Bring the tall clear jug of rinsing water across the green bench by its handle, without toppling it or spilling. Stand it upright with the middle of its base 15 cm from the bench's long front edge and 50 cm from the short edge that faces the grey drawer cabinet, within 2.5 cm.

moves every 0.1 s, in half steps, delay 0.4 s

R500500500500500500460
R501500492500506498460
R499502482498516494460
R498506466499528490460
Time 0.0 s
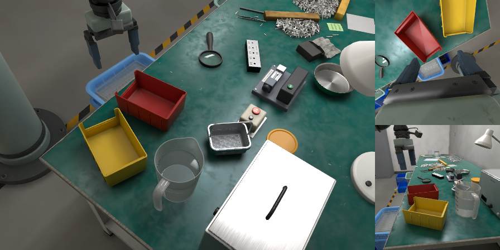C555 R462639398505599491418499443094e438589414

R499508452499538486460
R500510444499546482460
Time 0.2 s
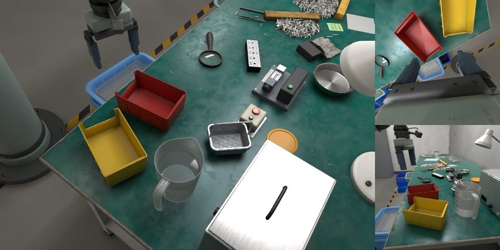C555 R462639398505599491418499443094e438589414

R500510436500554478467
R501510434502556476500
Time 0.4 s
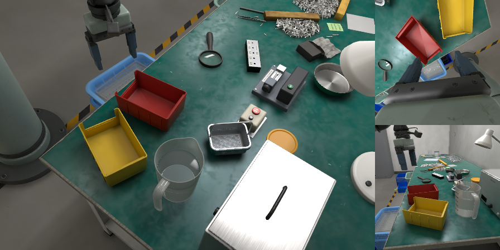C555 R462639396507599490413501450078e437589413

R503512434504556476500
R503512434506556476500
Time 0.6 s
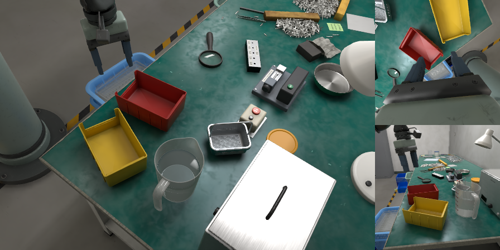C555 R462640390511599488407506464060e435590409

R504510436506556474500
R502512438508554474500
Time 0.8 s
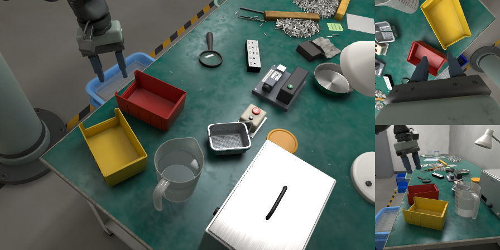C555 R462641384515598486403512479047e432592404

R504514438510554473500
R506512440512552473500
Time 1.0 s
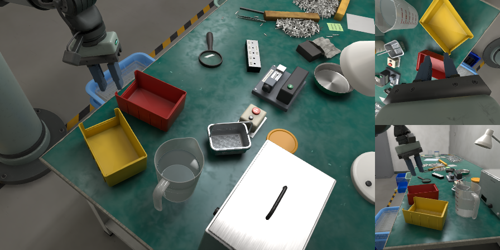C555 R462643375522596483403524506032e430594399

R506512442512552471500
R508514444514552471500
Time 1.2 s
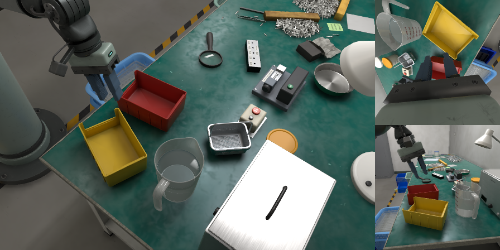C555 R463644370526595481407530521032e427596394

R508516444516552471500
R510514445518550469500
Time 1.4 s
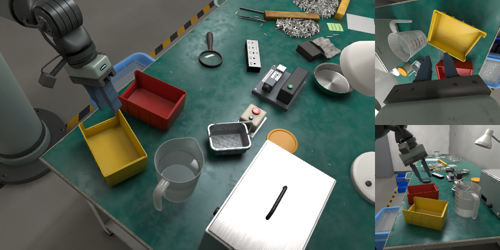C555 R463646362533592478420540545032e425598390

R512514447520548469500
R513516451520546469500
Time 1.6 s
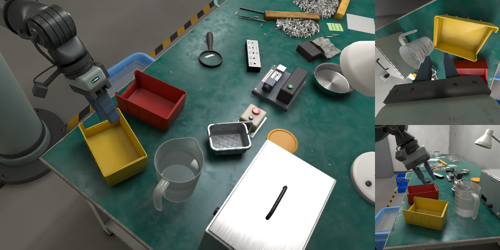C555 R464647355539589475436545562032e423601385

R515518453522548467500
R515518455524546468500
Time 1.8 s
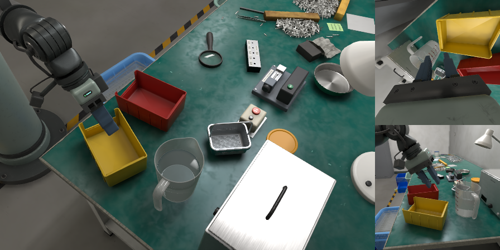C555 R464648351542587474450547573032e421604381

R517520455524544468500
R521520459526542466500
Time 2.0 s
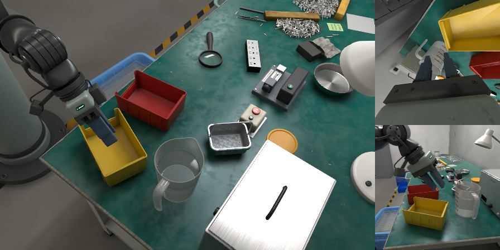C555 R466650343549583471475545586032e420606377

R523520463526540466500
R524522470526538468500
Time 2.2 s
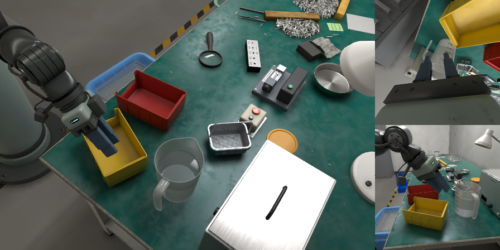C555 R468652338554579469496539592032e419610373

R524520476524534470500
R519518483520526477500
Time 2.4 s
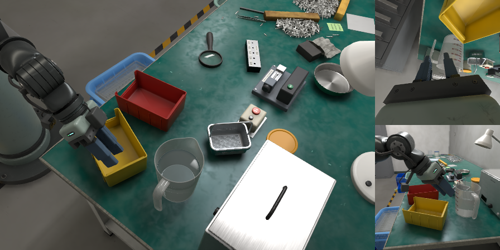C555 R470655333558575467516529594032e418614370

R515512489515518483500
R510506495509508491500
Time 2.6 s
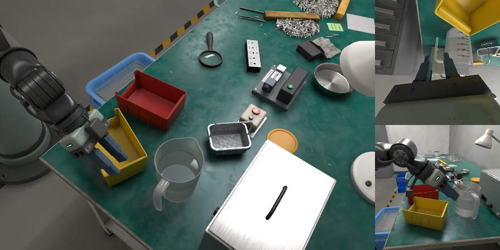C555 R472657329562570465533516593032e418618367

hold
R500500500500500500500
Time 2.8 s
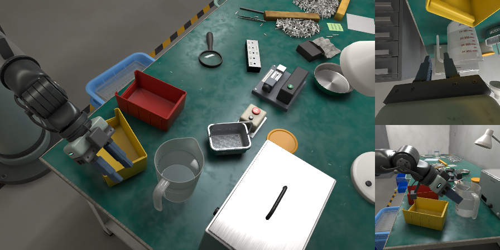C555 R475659327566566464546504589032e419622365

hold
hold
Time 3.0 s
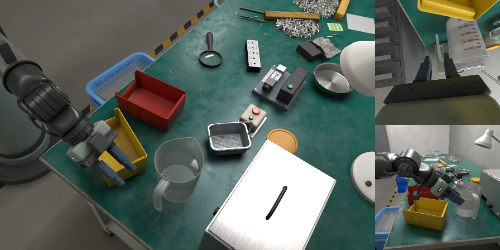C555 R476660326567564463550497586032e420625364

R508506497
R521514491
R535526482
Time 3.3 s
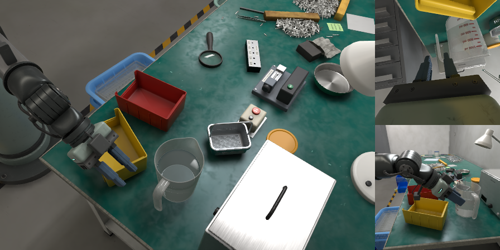C555 R477660326567564463551496586032e420625364

R546534475500498500500
R548538473
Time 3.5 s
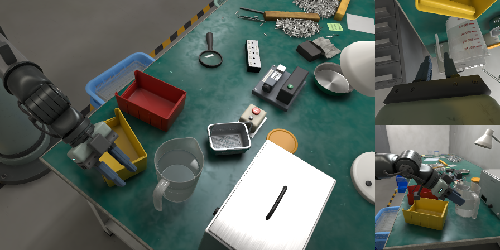C555 R477661326567564463551496586032e420625364

R544538477
R533532482
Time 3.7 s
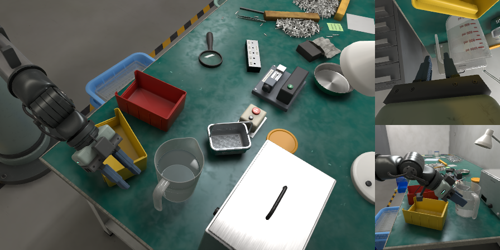C555 R479662325567564463551496586032e422626363

R525524486500500500468
R519518489
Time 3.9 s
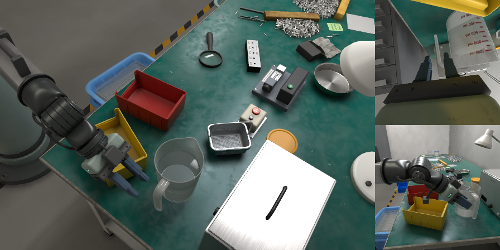C555 R485667321568564464550496587032e427629360

R515514493
R510510497
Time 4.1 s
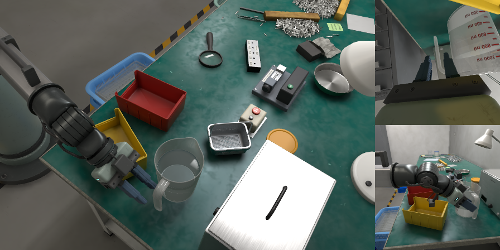C555 R489671319568564464550496587032e431633357

hold
hold
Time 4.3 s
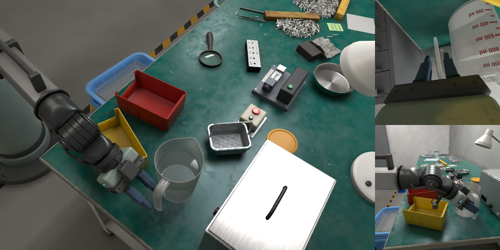C555 R491673318568564464550496587032e434636355

hold
hold
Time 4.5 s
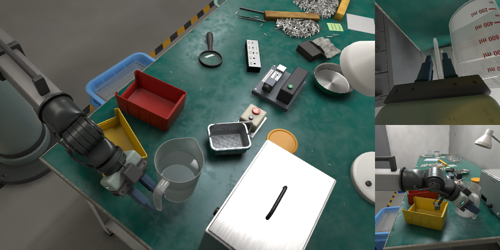C555 R493675317568564464550496587022e436637355

hold
hold
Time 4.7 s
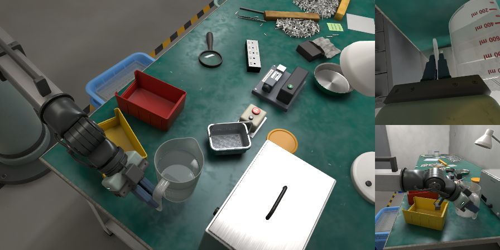C555 R494675317568564464550496587010e436638354

hold
R498490498
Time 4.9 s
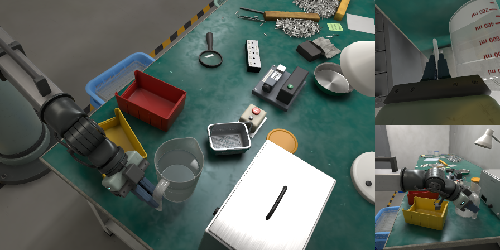C555 R494675317567564464550496587010e436638355

R498478500502500498500
R500462500
R502456502506500494500
R500454502509500493500
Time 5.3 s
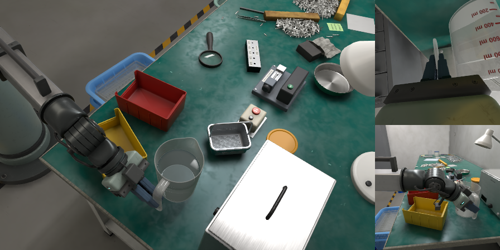C555 R494675317567564464550496587010e436638355

R498460502
hold
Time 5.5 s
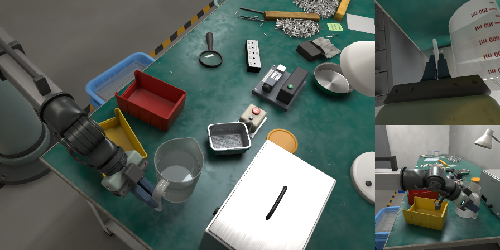C555 R493674317567565464550497587010e436636355

R500492502
hold
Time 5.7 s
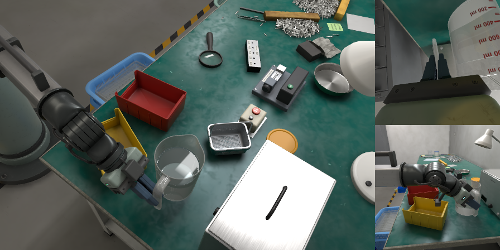C555 R494669317567565464550497587010e437632354

R500494502506500494500
hold
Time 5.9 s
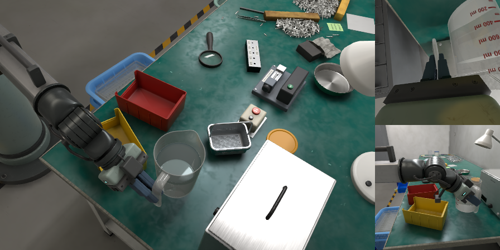C555 R493665317568565465549496587010e436629354

R498496502506500494500
hold
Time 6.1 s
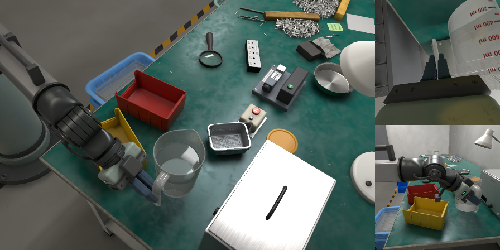C555 R493665317567565464550496587010e436629354

hold
R500480502
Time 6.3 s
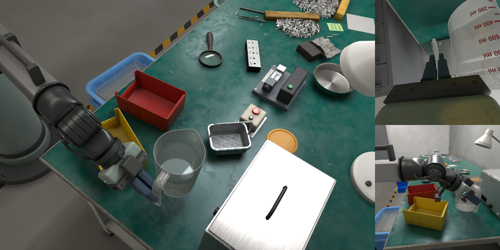C555 R493665317568565464550496587010e436629354

R500462502
R500442504
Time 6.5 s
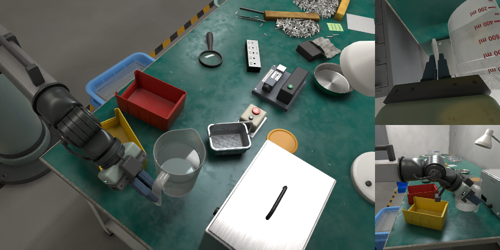C555 R493665317568564465549495587010e436629354

R500426506504502494500
R500422522
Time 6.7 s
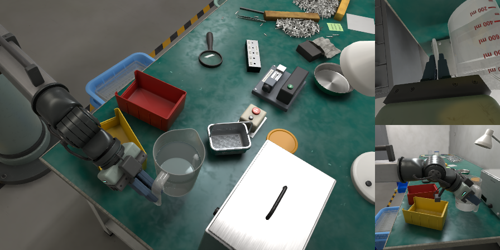C555 R493665317568564465549494587010e436629354

R503426540504498494500
R508440565504492494500
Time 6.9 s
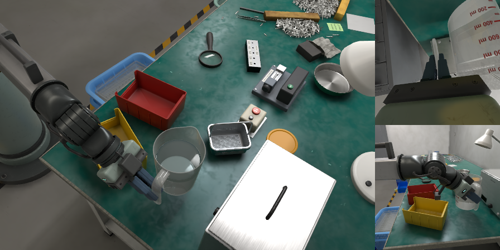C555 R493663317568565465549494587010e436626354

R512452583504486494500
R518472595504478494500
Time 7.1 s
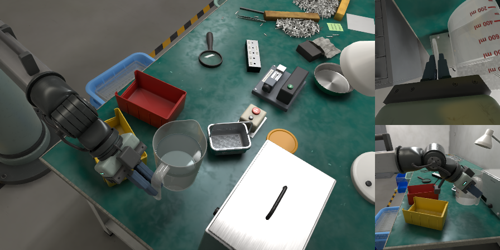C555 R493654317568564465550494587010e436619354

R523486600504472494500
R529494604504466496500
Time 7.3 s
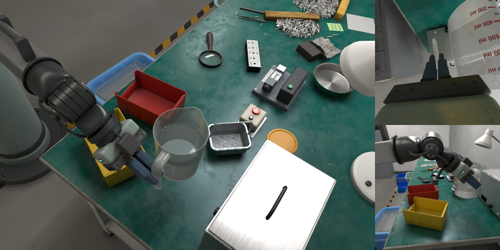C555 R494648320568564465550494586010e436613358

R531496596504464496500
R532496594504464496500
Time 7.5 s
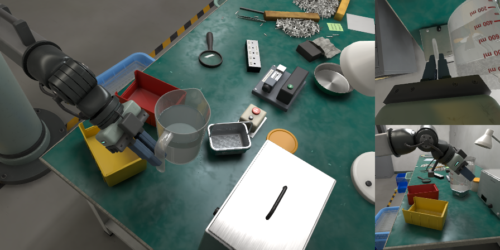C555 R495642330570564469545494589010e436608364

R530496590504466496500
R531496596504464496500
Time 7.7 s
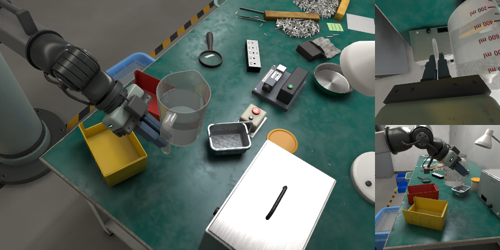C555 R498640341574563477535493593010e436608370

R531496596506464496500
R529496600506466498500
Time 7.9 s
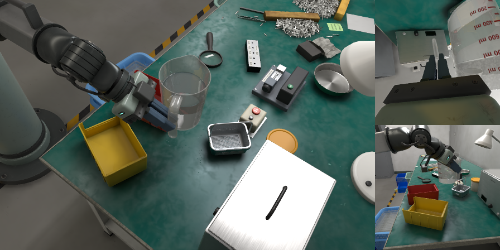C555 R502640352576563487522494597010e438608375

R529500604506468498500
R525506606506472498500
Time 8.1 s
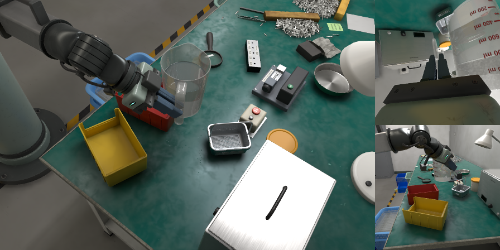C555 R505640362577563497509494599010e440608378

R521516604506476498500
R515530597506482498500
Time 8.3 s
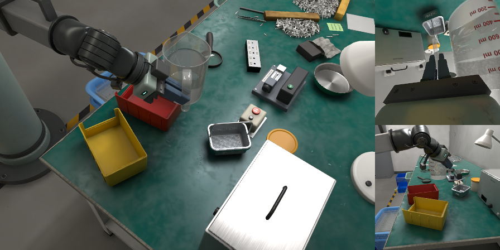C555 R509640372578563507495495600010e444608382

R508544585506490500500
R503560570
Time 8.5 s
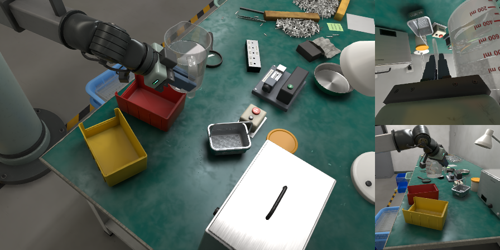C555 R512641384576563517483495598010e447608387

R500574552
R498572528508498501500
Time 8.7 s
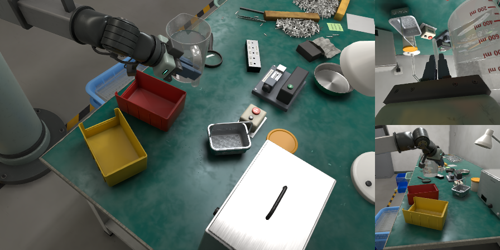C555 R515643395575562524474495596010e450610394

R499568516
R498554504
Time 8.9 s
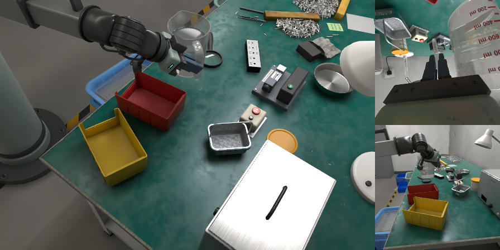C555 R516648405574562526470495595010e452615401

R498544502
R498532500
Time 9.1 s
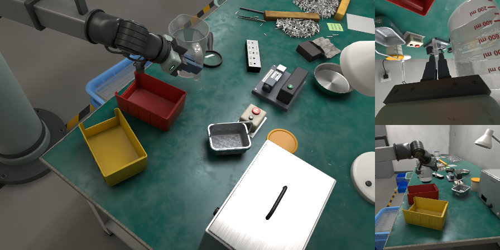C555 R517656410574562526470496595010e452622406

R498524500
R498518500
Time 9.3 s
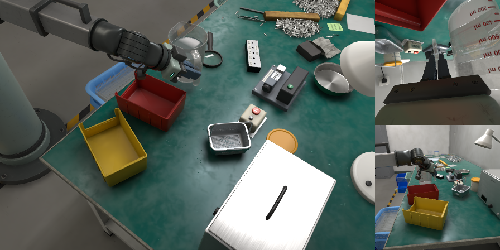C555 R517664412574562527469495595010e452629407

R498510500
R498504500506500502500
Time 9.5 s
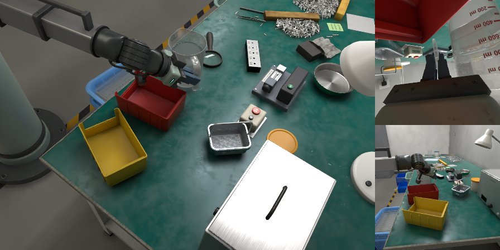C555 R517670413573562528469495595010e452634408

R496502502
hold
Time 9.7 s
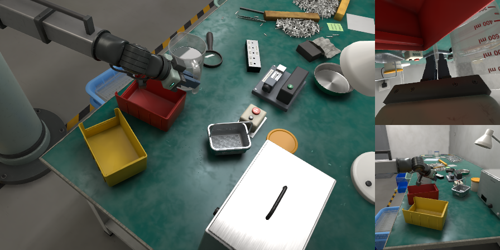C555 R517673413573562528469495595010e452637407

R496500504
R498504504498498504520
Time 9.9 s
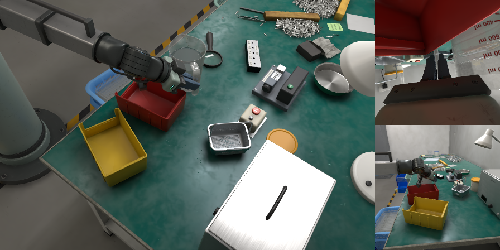C555 R517675412574562528469494595010e452639407

hold
hold
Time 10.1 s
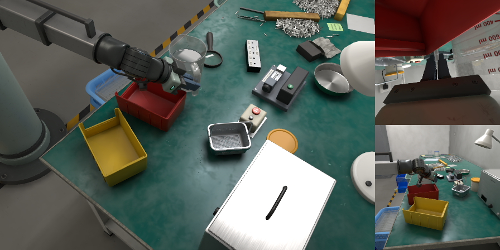C555 R517675412573562528469493595010e452639407

hold
hold
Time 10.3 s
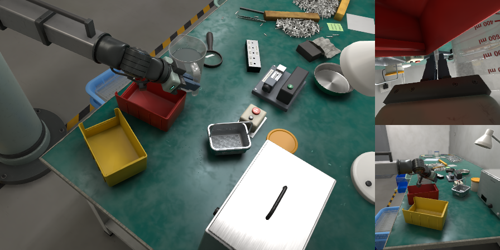C555 R517675412573562528470494595010e452639407

hold
hold
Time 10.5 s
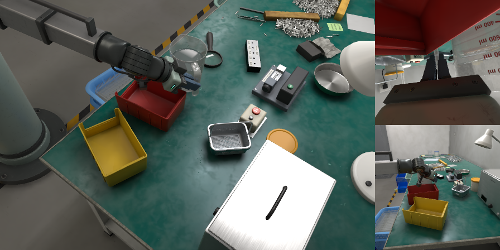C555 R517675412573563526470495595010e453638408

hold
R498498500
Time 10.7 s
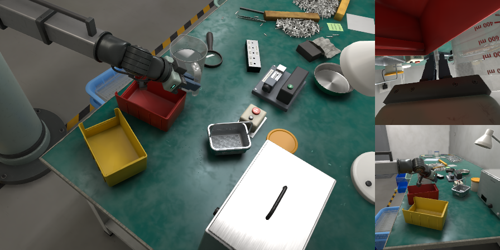C555 R517675413572563527469495595017e453638408

R486488495
R471476488
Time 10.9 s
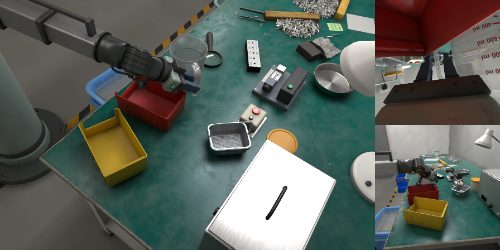C555 R517675413572563527469494595030e452638408

R453460481
R440446476500500500540
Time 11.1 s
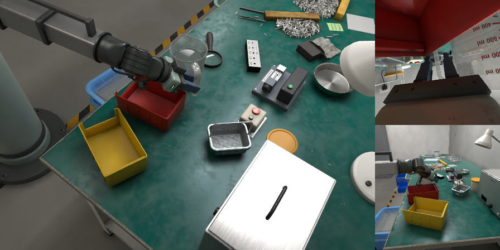C555 R517675413572563528469494595030e452638407

R432434473500500500540
R434430473500500500540
